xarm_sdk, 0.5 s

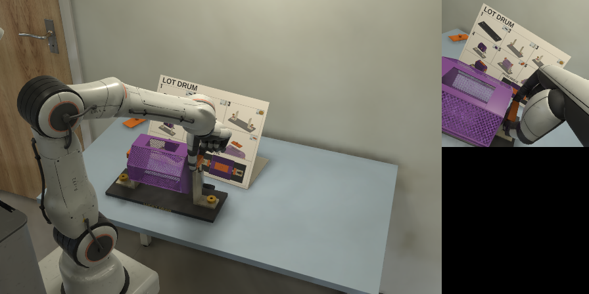R 523 12 182, -4 17 -98, 98 20 -1, 28, tips 20 32 177, 21 99 178, 9 64 89, -14 61 80, -31 59 72. Base. Camera -487 -734 1116, 68 45 -58, 56 -83 1
arm.set_servo_cartesian([523.1, 12.5, 182.1, -179.7, -10.0, 101.5])
arm.set_gripper_position(173)
arm.move_thumb(20.2, 32.5, 176.5)
arm.move_index(21.3, 99.3, 177.9)
arm.move_middle(9.2, 63.9, 89.2)
arm.move_ring(-14.0, 61.0, 79.5)
arm.move_little(-31.4, 59.2, 72.3)
base.move(0.0, 0.0, 0.0)

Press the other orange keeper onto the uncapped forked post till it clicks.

arm.set_servo_cartesian([522.6, 14.0, 181.1, -180.3, -8.4, 101.6])
arm.set_gripper_position(81)
arm.move_thumb(22.2, 47.5, 173.5)
arm.move_index(22.8, 84.2, 174.9)
arm.move_middle(9.2, 63.9, 89.1)
arm.move_ring(-14.3, 60.7, 79.0)
arm.move_little(-30.4, 59.3, 72.7)
